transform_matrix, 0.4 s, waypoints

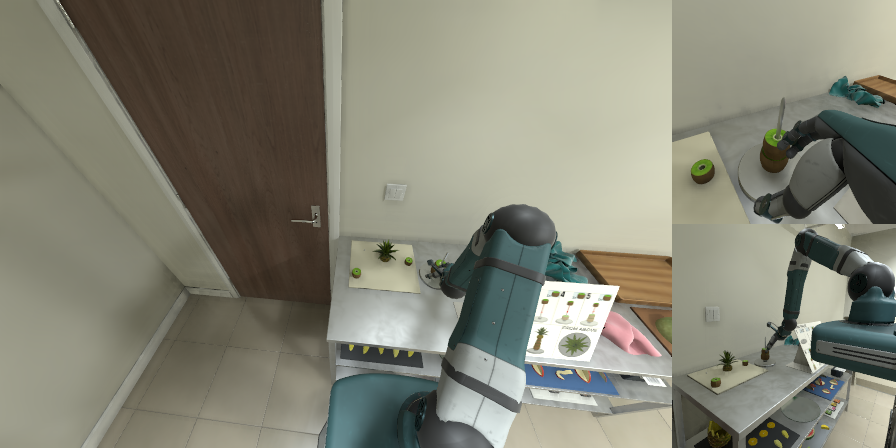R 586 -173 123, 45 29 -85, 55 -84 1, 62, tips 15 8 124, 24 85 125, 6 85 126. Base. Camera 21 182 918, 71 8 -70, 11 -99 0
matrix: 0.707 0.547 0.447 0.586 0.466 -0.837 0.286 -0.173 0.531 0.006 -0.847 0.123; gripper: 0.062; thumb: 0.015 0.008 0.124; index: 0.024 0.085 0.125; middle: 0.006 0.085 0.126
base: 0.000 0.000 0.000

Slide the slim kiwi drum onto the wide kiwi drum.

matrix: 0.547 0.762 0.345 0.576 0.644 -0.647 0.407 -0.012 0.534 -0.001 -0.846 0.126; thumb: 0.015 0.008 0.125; index: 0.024 0.086 0.125; middle: 0.006 0.086 0.126
